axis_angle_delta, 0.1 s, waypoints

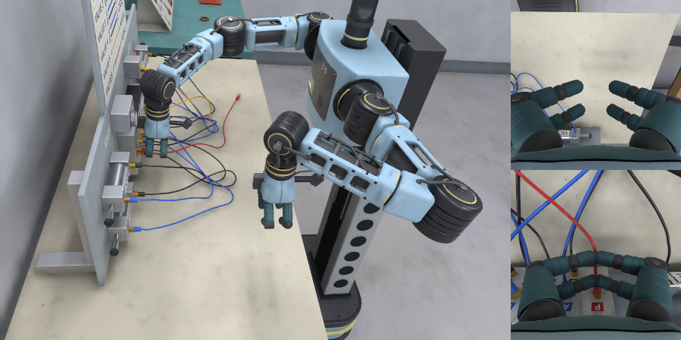R 552 27 85, 5 0 -100, 1 100 0, 0, tips 19 -7 108, 19 6 107, -19 6 108, -19 -6 108. L 295 374 191, 0 0 -100, 1 100 0, 28, tips 19 22 109, 19 -22 109, -19 -22 109, -19 22 109. Base. Camera 475 963 842, -17 -74 -65, -99 13 11

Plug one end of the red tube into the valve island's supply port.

right position: -0.5 0.0 1.3; rotation: 0.42 -0.85 -0.31 0.3; gripper: 3.4; thumb: 0.0 -1.9 0.2; index: 0.0 2.1 0.3; middle: 0.0 2.2 0.2; ring: 0.0 -2.2 0.2
left position: 0.0 0.0 0.0; rotation: -0.73 -0.69 -0.02 0.4; gripper: 2.8; thumb: 0.0 0.0 0.0; index: 0.0 0.0 0.0; middle: 0.0 0.0 0.0; ring: 0.0 0.0 0.0
base: 0.0 0.0 0.0
